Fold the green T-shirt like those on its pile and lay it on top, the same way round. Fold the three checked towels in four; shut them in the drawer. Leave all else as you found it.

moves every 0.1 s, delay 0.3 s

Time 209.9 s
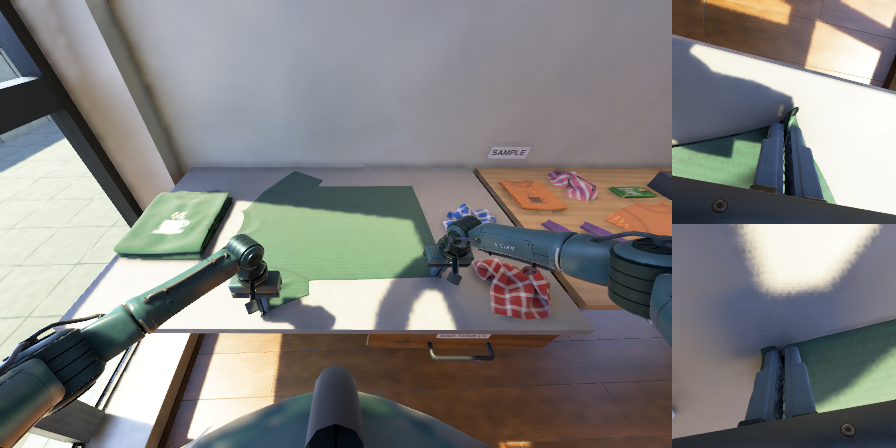C542 R571654369500598522400500502005e594564295 L452655342501600500400501502005e405592283 E500541

hold
R500505499
hold
hold
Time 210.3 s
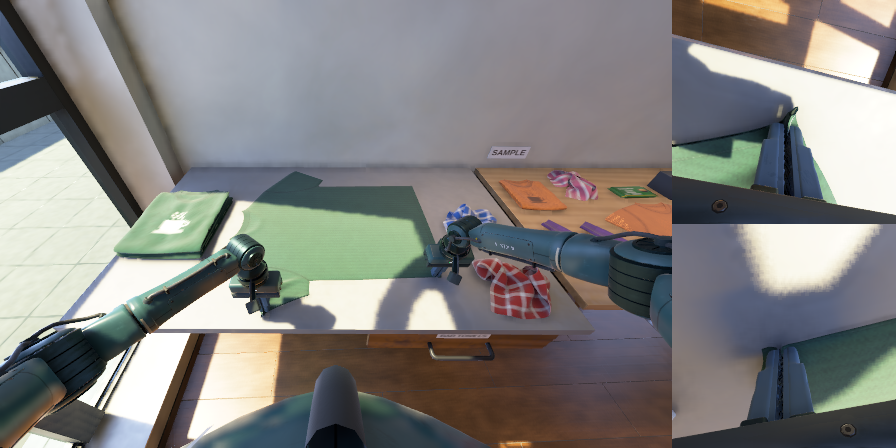C542 R572654369500598522400500502002e594564295 L452655342500600500400500502003e405592283 E500541

R500504499
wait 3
R500500495 L499498495499500500500
R500496490 L499493491
R501495484498500500500 L499492485
R501495480497500500500 L499494479
R501498476497499500500 L499497476
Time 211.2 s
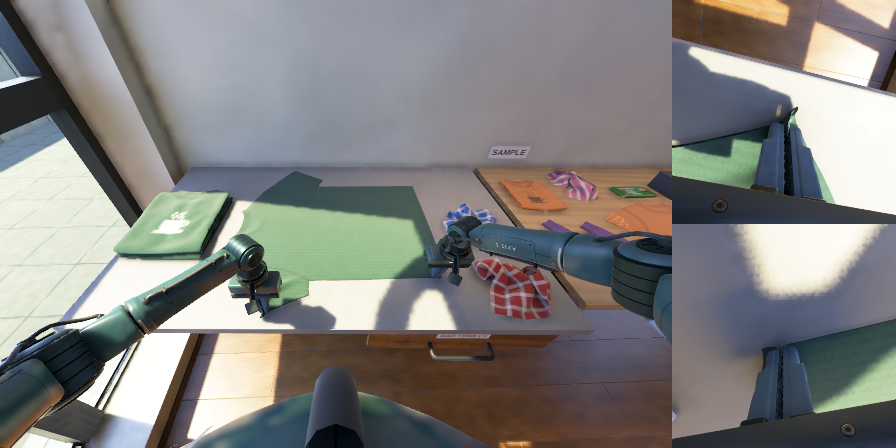C542 R571654367500598521400500502002e595563294 L452654340500600500400500502003e404592283 E500541

R500499475497500500500 L500498476
R500499475496500500500 L500499475
R500499475496500500500 L500499474
R500499474496500500500 L500499473
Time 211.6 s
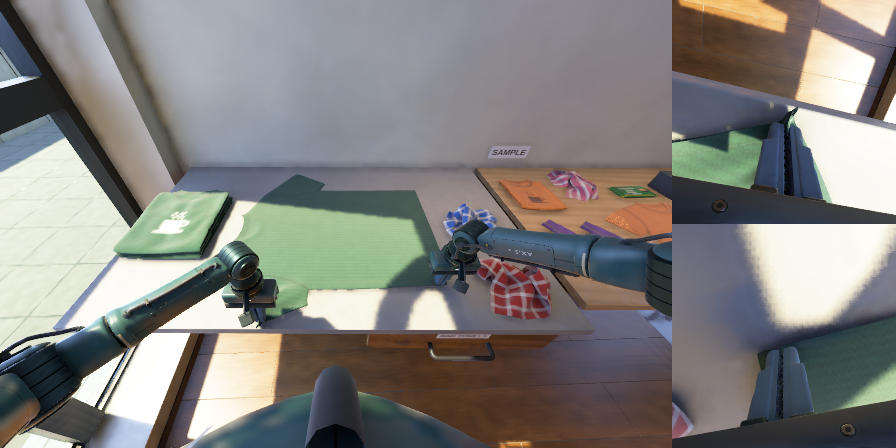C542 R572652357500598517400500502002e602560290 L451652331500600500400500502003e398593277 E500541

R500500473497500500500 L500499473
R500500472497500500500 L500500472
R500500471496500500500 L500500471
R500499470496500500500 L500500470
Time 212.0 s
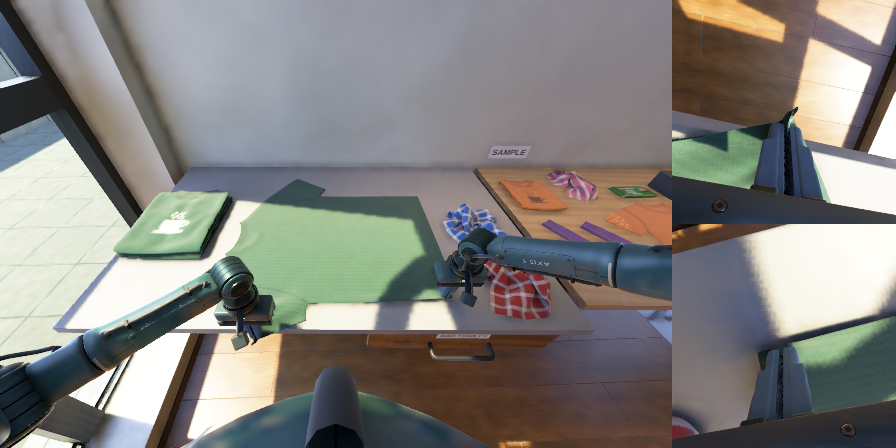C542 R571652348500599513400500502002e606559287 L451651321500600500400500502003e394593272 E500541

R500499469497500500500 L500500470
R500500468497500500500 L500500469500500501500
R500501467496500500500 L501500467
R500500466496500500500e511495487 L500500466
